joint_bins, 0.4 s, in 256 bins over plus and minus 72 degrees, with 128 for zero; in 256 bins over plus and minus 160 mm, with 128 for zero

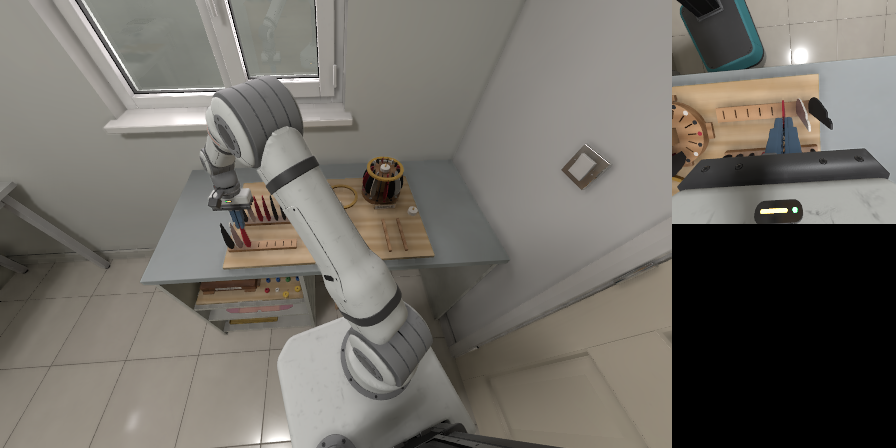R joints -24 40 92 9 57 34, 555 247 149, -19 6 -98, 28 96 1, 2. Torso joints 516. Base. Head -20 52. Camera -5 124 760, 58 -22 -78, -35 -94 0

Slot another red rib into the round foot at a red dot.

133 116 133 125 134 113 0 128 128 128 128 128 128
